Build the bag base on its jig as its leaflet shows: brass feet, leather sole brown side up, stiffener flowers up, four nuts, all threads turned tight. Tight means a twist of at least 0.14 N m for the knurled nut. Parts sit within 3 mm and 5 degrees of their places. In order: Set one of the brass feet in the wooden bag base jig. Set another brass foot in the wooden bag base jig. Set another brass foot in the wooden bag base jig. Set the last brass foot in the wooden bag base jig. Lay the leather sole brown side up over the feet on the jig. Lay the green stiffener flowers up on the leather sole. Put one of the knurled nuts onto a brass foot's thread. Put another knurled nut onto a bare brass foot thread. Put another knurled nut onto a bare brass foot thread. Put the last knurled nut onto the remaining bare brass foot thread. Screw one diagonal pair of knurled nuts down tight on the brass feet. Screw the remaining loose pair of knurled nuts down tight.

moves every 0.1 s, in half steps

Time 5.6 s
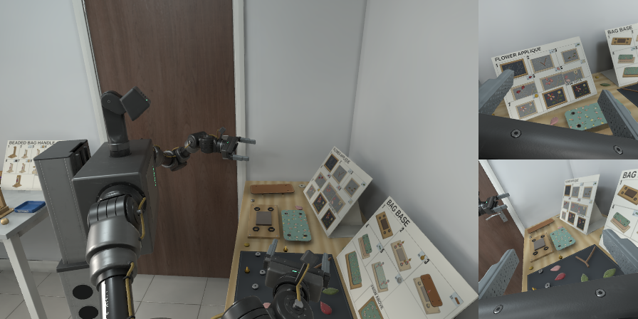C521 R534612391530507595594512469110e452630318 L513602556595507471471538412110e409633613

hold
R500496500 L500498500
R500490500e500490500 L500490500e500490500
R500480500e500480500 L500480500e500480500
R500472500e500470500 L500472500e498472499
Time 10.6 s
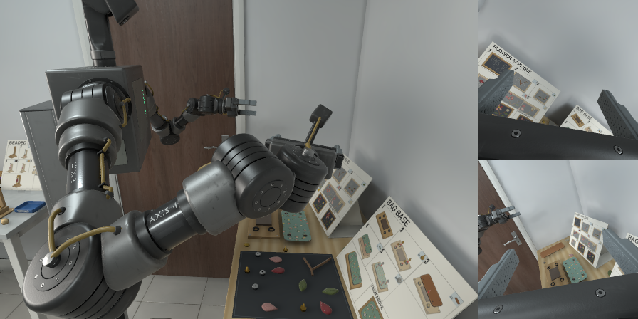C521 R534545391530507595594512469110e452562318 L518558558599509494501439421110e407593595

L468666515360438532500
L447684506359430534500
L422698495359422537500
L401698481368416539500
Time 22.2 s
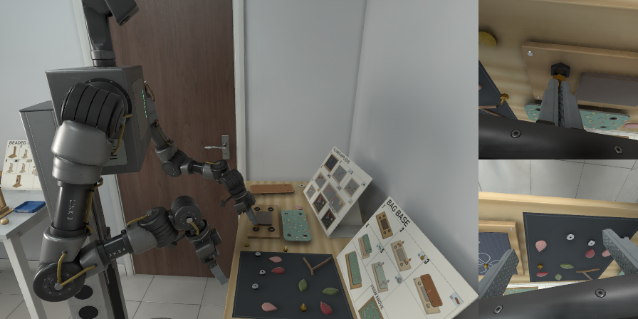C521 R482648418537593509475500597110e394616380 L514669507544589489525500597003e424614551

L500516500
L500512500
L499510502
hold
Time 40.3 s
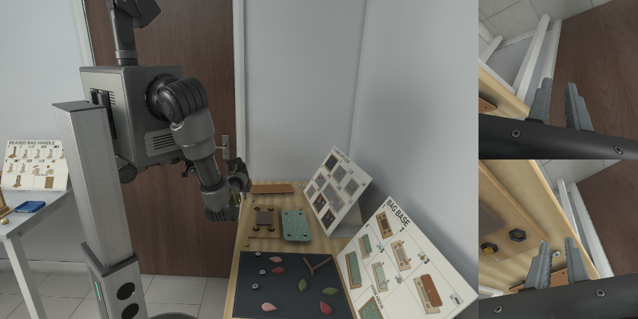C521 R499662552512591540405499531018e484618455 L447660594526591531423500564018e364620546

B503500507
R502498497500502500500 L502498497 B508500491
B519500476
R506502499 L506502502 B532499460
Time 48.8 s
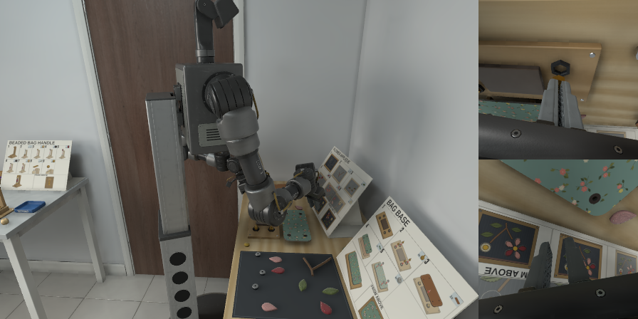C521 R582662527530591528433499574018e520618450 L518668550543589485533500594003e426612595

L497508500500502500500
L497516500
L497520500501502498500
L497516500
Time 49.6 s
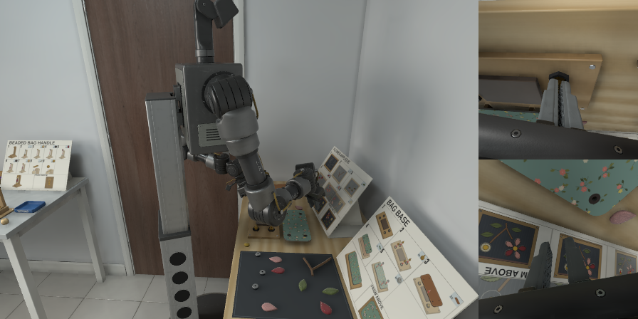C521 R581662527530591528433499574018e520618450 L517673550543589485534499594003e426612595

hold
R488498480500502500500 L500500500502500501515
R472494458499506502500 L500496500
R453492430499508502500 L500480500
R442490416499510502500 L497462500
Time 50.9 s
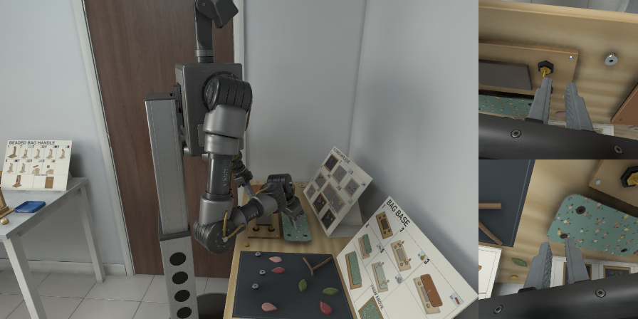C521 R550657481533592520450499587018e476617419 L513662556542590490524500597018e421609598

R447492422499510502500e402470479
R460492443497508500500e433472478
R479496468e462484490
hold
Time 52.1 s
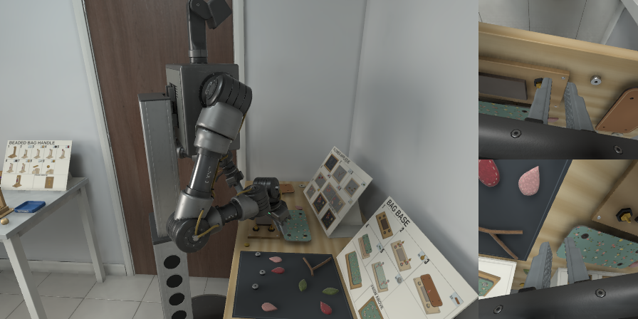C521 R535656474531593520446500584018e459612413 L498663559542591494514500599018e401609590

R491496498 B445498557
L498498499500498500500 B448498557
B456499548
B468500534
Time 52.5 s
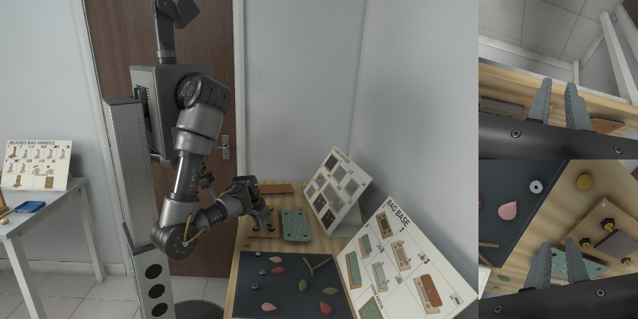C521 R517655479528592526432500574018e455612407 L465662556543590502496500600018e366609571

B484501516
R504502501 B501501510
B518501519
B533502538
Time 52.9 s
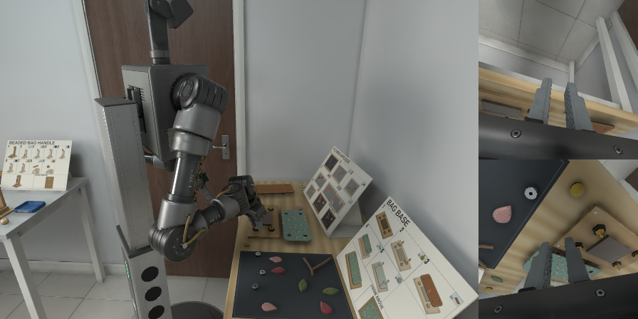C521 R516655481527592527430500571018e456612407 L462662556543590503492500600018e362609568

R508504506 B546504554
B556505563
R501502506 B560505563
Re489500504 B559504559
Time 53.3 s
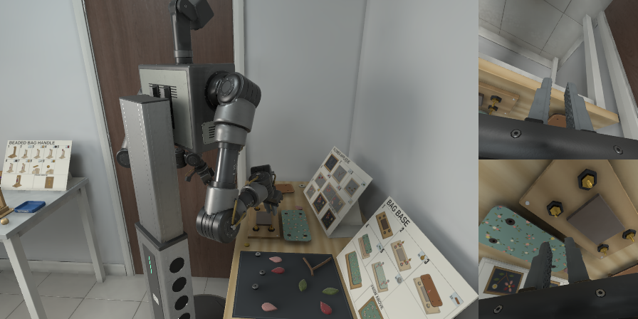C521 R533655510522592531419500558018e487612426 L467662575541590510475500597018e366609569

B552504551
B541503540
B526502525
hold
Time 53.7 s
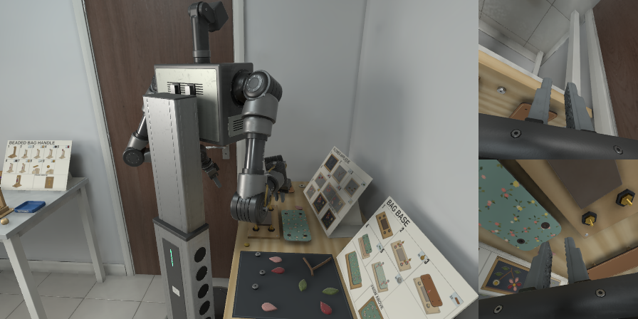C521 R543656535518593533412500547018e506612445 L470663590540591515463501593018e370609571

R496496492 L498498493
hold
hold
hold
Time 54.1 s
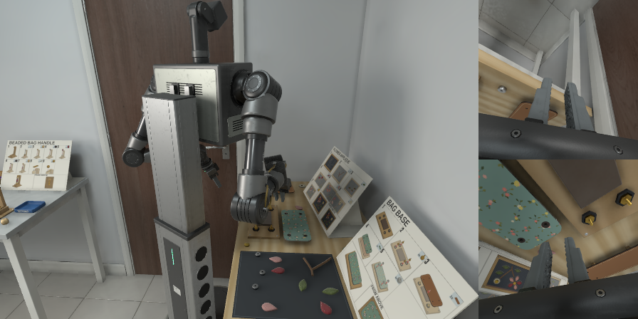C521 R543655533518592533412500548018e506612445 L470662589540590516464500593018e371609571

R504502508498498499506 L502502504500500500503 B500500500
R508502519495486496500e474510533 L506500502500500503500
R512502533491472493510e459520565 L512498501502502507509
R516504548485460490500e469528588 L521498506504504511500
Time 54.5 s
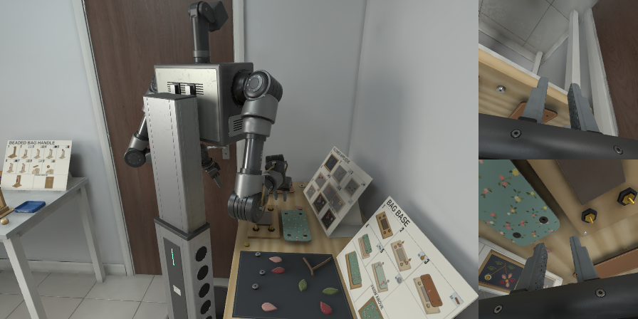C521 R544656537517593532408503539032e502614451 L471662590538591516464499593027e373610571

R526504561481452488509e507532592 L528500509504504511509e552522569
R528506568481450488500e525528591 L536502513504506514500e572516628
R529506566483448489508e533524587 L537502514505506517510e585508641
R526506564483448489500e533518587 L538502517505508519500e587506599
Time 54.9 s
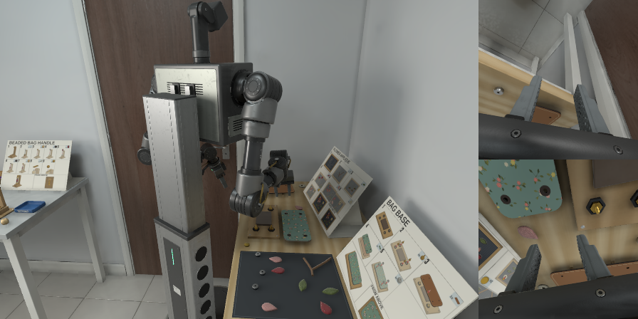C521 R550657550515595526401514505049e505620469 L477663592530594517468493594046e386613591

R525506563485448490508e533514587 L543500513504508521510e582514541
R525506563485448490500 L547500511501510518500e575520498
R526506561483448492509 L547500514500510516511e571522484
R526508564485448493500 L547500514499510514500e565520475
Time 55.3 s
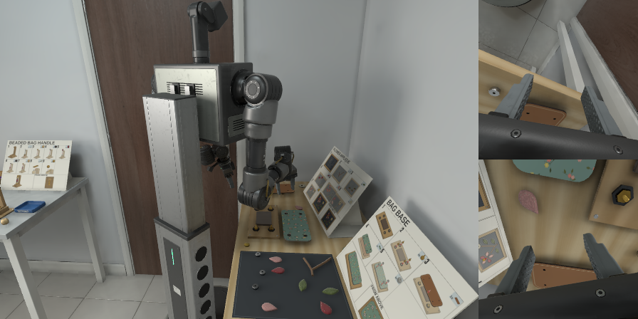C521 R555658562512597520407519468066e513622486 L486663595520596517475488596068e401617595

R525508565485446493508 L549502516499510514510e565516475
R525510565485446496500 L548504517496510512500e566514471
R525508565485446496509 L549504516495512509511e565512469
R525510563487446497500 L549504516494512508500
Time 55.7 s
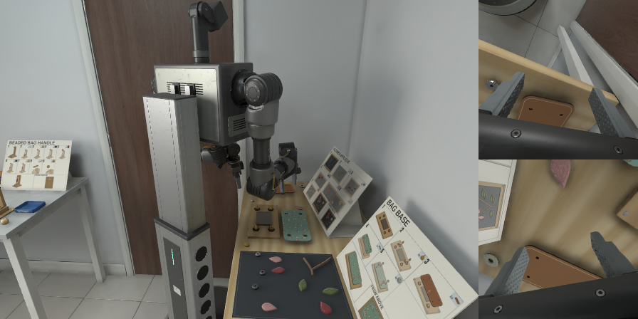C521 R560660575509599514426516434083e521620502 L496664598513598514484488598089e414620589

R525510563487446497508 L549504516492510507510
R525512563487448497500 L548506517492510504500
R526510564487446497508 L548506517490512503509
R526512564488446499500 L544506515490512500500
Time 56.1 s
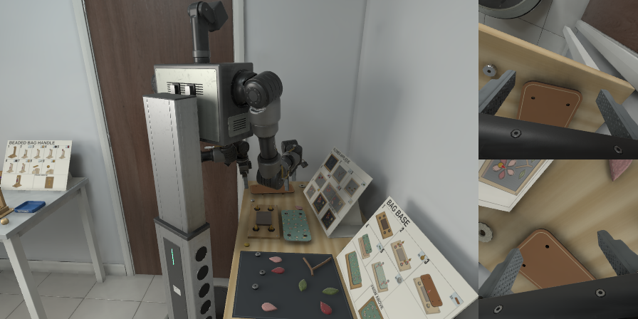C521 R565663588507599507456510410099e532616516 L506665601510599507492494599108e427621581

R525512565489446501509 L541508512488510499500
R525510565489446501500 L527516508493506499500
R523510561490448503500 L516522505496504499500
R517522544493462502500 L506522502
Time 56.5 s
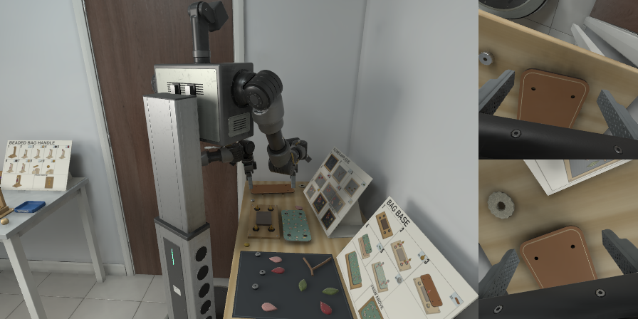C521 R570665601505600501492501400108e545606531 L512668603510599500497500600108e436620575

R510532526496478502500 L500518500
R504526508 L498510499
hold
hold
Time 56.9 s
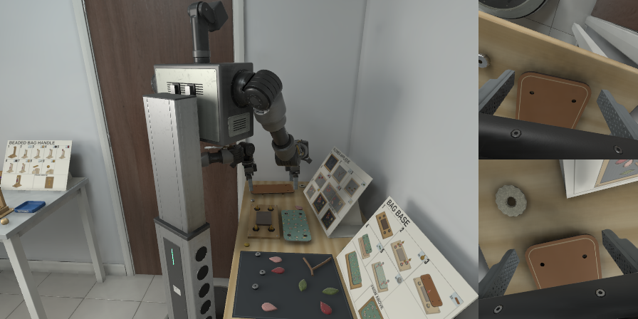C521 R571670604504600499502499400108e550601535 L512670603511599500498500600108e436620573

hold
hold
R502512501 L497512500
R503522500 L496522499
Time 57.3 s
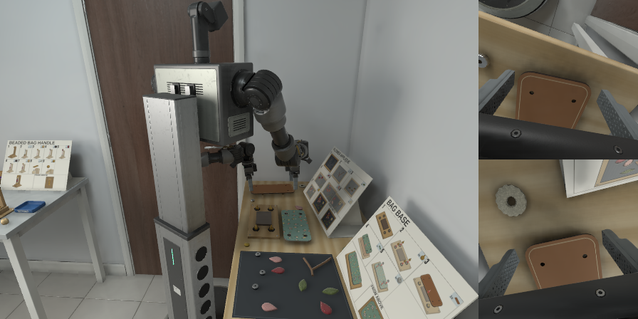C521 R571671604504600500502500400108e551601535 L512671603511599500498500600108e436620573

R503528500 L496528499
R500526500503500500500 L498526499
R494518501 L503518500
R490508500 L510508500
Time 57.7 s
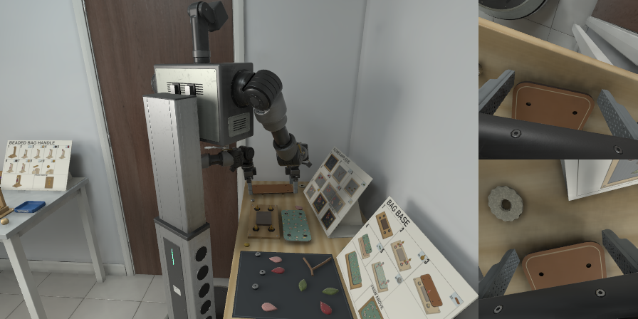C521 R572675604504600501502500400108e552601535 L511676603511599500497500600108e436620571

R490502500 L510502500
hold
hold
R500500500500500500496 L500500500500502500496
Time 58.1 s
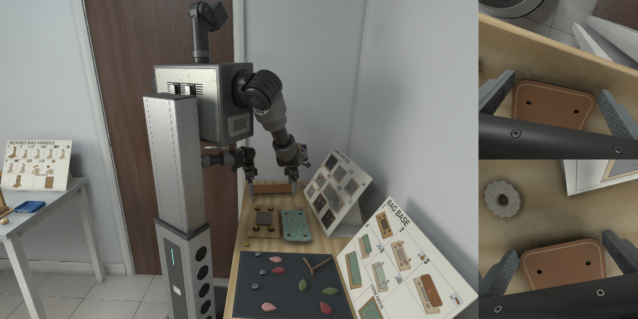C521 R570676604504600501502501400108e551601534 L513676603511599500498500600108e438620571

hold
L500500500500500500500
hold
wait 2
R500484500 L500484500
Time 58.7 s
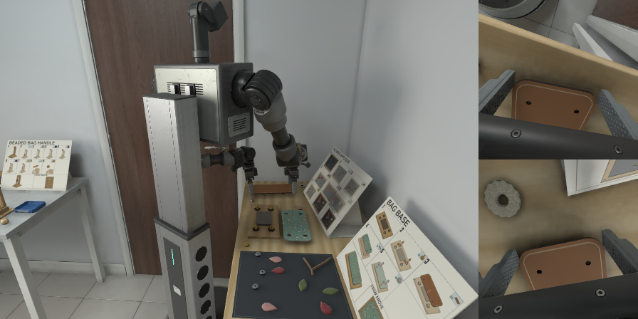C521 R570676604504600501502501400108e551601534 L513676603511599500498500600107e438620571

R498468499 L500468500
R498460499 L502458501
R498462499 L500460500
R498476499 L502474501
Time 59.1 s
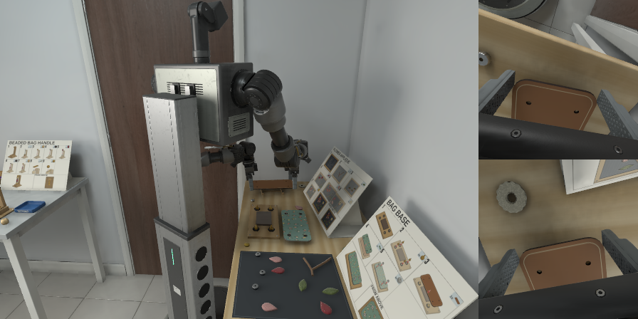C521 R570669604504600501502501400108e550603534 L513670603510599500498500600107e437620574

hold
hold
hold
B497500498
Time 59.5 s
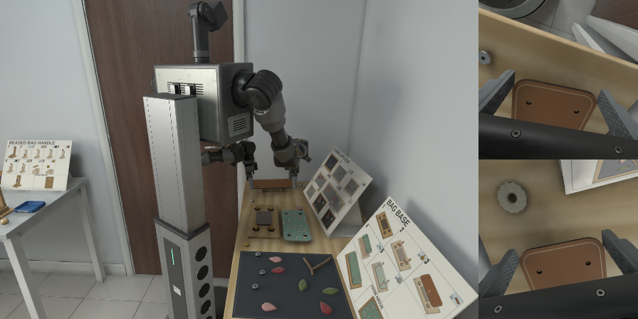C521 R570668604504600501502501400108e549603534 L513668603510599500499500600107e437620575

B489500491
B477500480
R497496495 L499496494 B466501470
R496494492 B454502461
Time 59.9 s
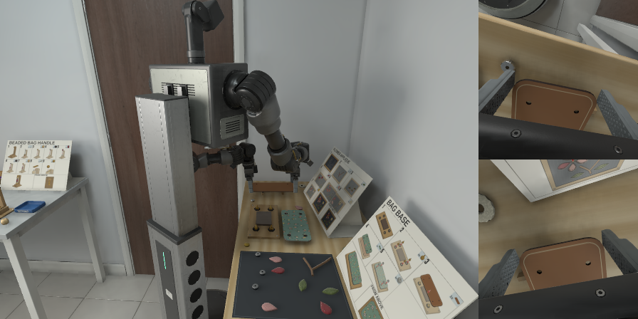C521 R570668589504600500495500400108e545603523 L512669592510599499505500600107e434620569

L499496492 B446502454
R497498495500500500500 B438503448
B435503444
B432503442
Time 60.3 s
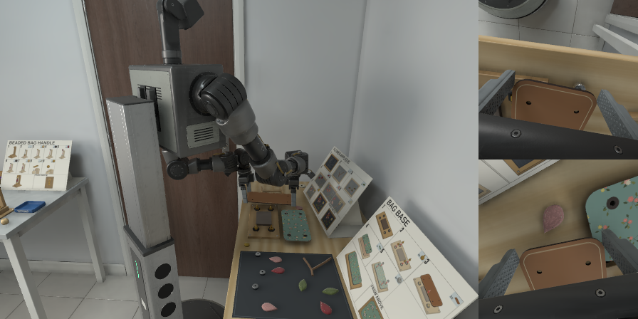C521 R562668551504600500480501402108e528603492 L505668563510599498520500598107e426620554

B433503443
R499500502 B434503442
L500498500 B440503448
B447502454
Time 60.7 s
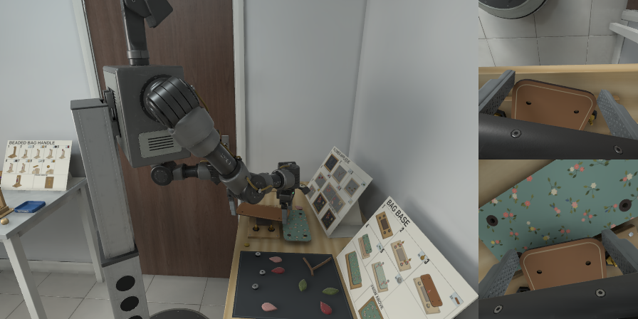C521 R548668515504600499464501407108e505603461 L494668535510599496536500593107e414620539

B456502462
R501502506 B468501472
B479501483
R502504507 L503502505 B491501493
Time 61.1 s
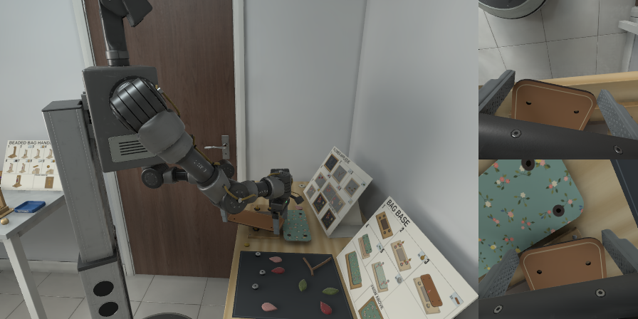C521 R539668500504600499458501409108e490603447 L487668524510599496542500591107e407620532

hold
hold
hold
hold
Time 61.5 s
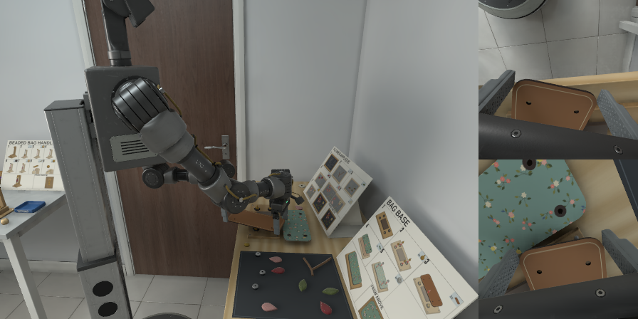C521 R540668501504600499458500409108e490602446 L488669525509599495542500591107e406620532

hold
hold
hold
hold
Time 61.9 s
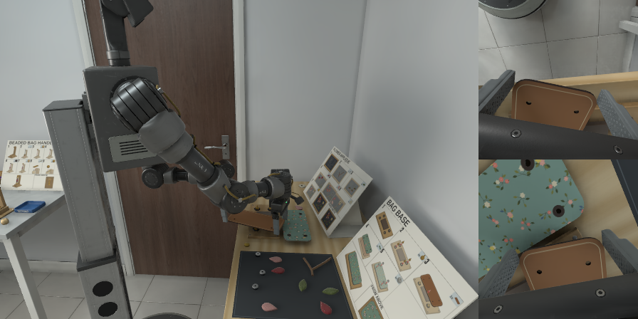C521 R540668500504600499458501409108e490602446 L488668524509599495542500591107e406620532

R501500511500508500500 L510500526500508500500 B500500500
R503498522500518500500 L521500554500518500500
R506498535500528500500 L534500583500528500500
R505500539500534500500 L543500595500532500500
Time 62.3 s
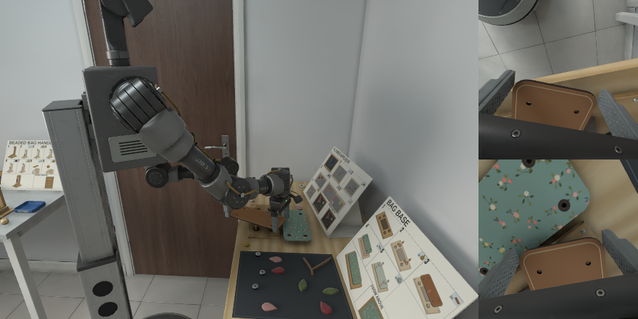C521 R541668505504600498446500416108e491600449 L492668536508599494555500583107e410619532

R502500537502536501500 L547500596500536500500
R498498532503536500500 L546498587501536498500
R493498522503538500500 L545498576501536498500
R488498516501538498500 L543498565500536500500
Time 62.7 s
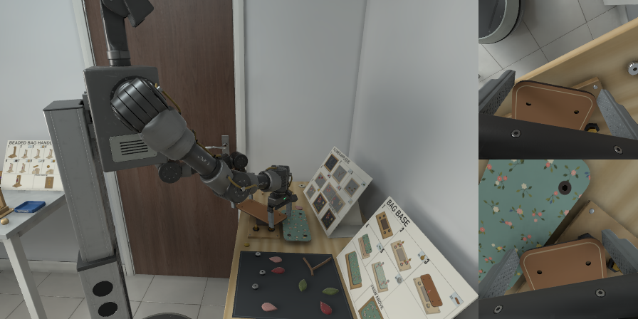C521 R540668510503600497426500433108e491598454 L501668553507599493575500566107e421616535

R484498508500538500500 L544500555500536500500
R481498505501538498500 L544500547498536499500
R477500497503538500500 L544498535498536499500
R473498492503536500500 L541498525500536500500
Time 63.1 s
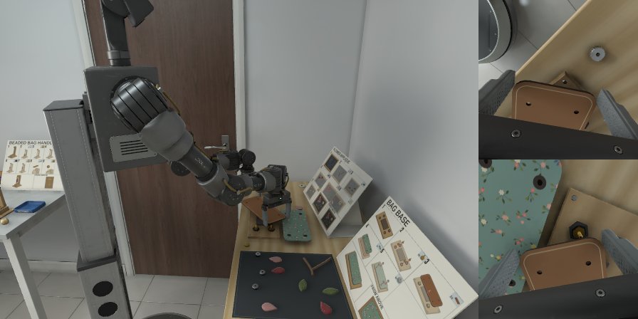C521 R536668510502600496411500455108e487601454 L510669562505599491590500544107e432611541

R470498487500536500500 L540498514500536500506
R470498484500536500500 L539498508498536499500
R466500478500536500500 L540498498498536499500
R464500474501538498500 L539498490500536500500
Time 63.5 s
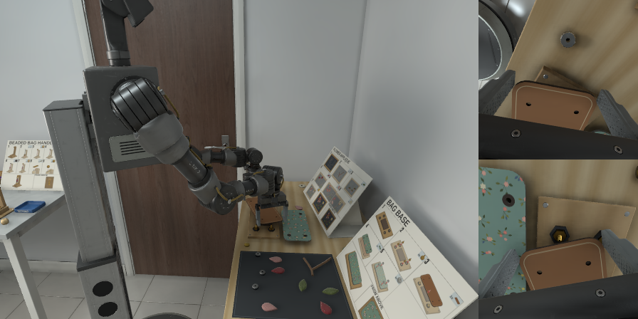C521 R530668506501600496402500479108e480606451 L518669563502599490598500520106e441604545

R461500469500538500500 L537498478500536500500
R460500466500536500500 L533498470499534502500
R462504468500532500500 L530504468499532502500
R470506474501528498500 L525506471497526500500
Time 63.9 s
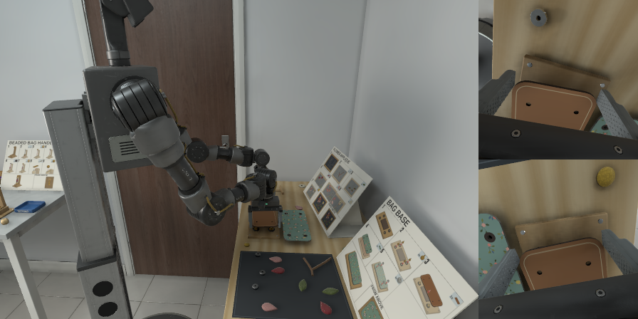C521 R522669500500600495400500504107e471612445 L524669558499600490600500496106e450598547

R481504485501516498500 L515506481497516500500
hold
hold
L498498499500498500500
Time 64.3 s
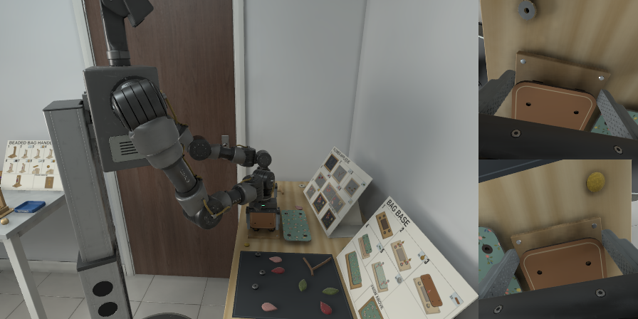C521 R521669499500600496400500509107e469614443 L525669556499599489600500491106e452595548

hold
hold
hold
R503502505 L504502501
R507506508500502500500 L508506503500500500500
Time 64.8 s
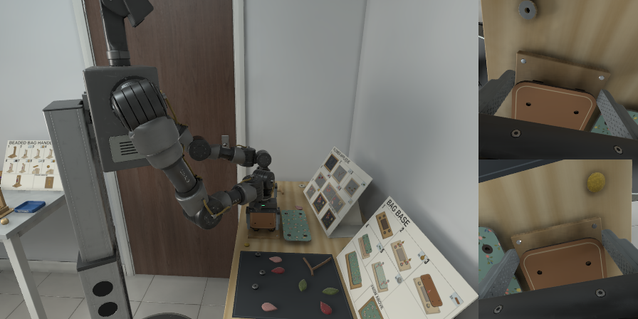C521 R521669498500600496400500509107e469613443 L525669556499599490600500491106e452595548

R507506508 L508506503
R503506505 L506508502
R502506504 L503508500
R500508503 L501508498
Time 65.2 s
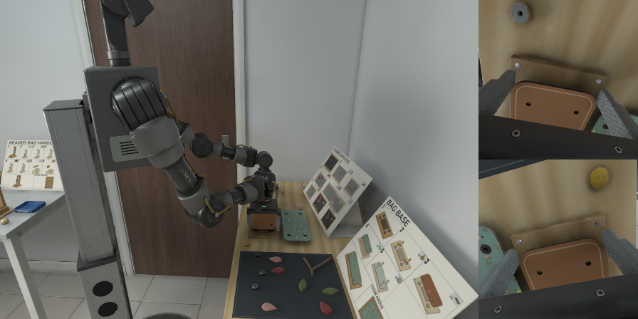C521 R522671499500600495400500510107e470613444 L527671557499599490599500490106e455592549

R502510501 L500510497
R502512501 L500514497
R500512503 L498516499
R500512503 L500514500
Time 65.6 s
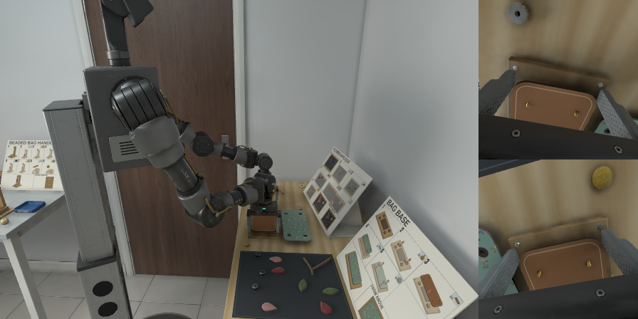C521 R522674499500600495400500509107e471613444 L527674557499599490600500490106e456591549

R500508503
L501502498
hold
hold
